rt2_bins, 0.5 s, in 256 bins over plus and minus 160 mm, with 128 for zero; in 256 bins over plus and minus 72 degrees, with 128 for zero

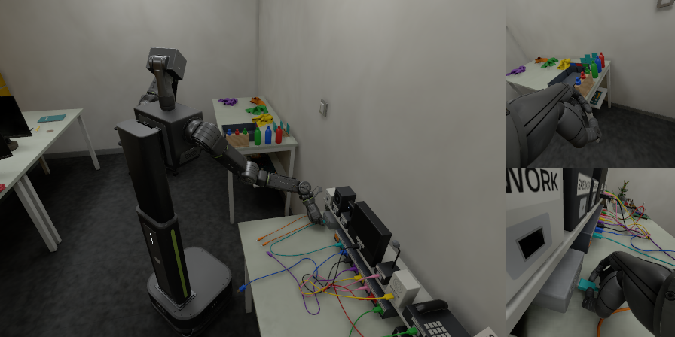R 421 -625 15, 32 -34 -88, -75 -66 -2, 5, tips 11 27 90, 15 51 92, 5 38 52, -8 36 47, -19 35 43. L 420 305 262, 4 -50 -87, -100 -9 1, 4, tips 15 -27 91, 15 -51 92, 6 -36 62, -8 -34 56, -18 -33 50. Base. Camera -589 -985 980, 66 53 -53, 63 -78 1

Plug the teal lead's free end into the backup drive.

0 130 126 129 127 127 128 255 128 128 128 128 128 128 128 128 128 128 128 128 128 128 128 128 128 128 128 128 128 243 128 128 128 128 128 128 128 128 128 128 128 128 128 128 128 128 128 128
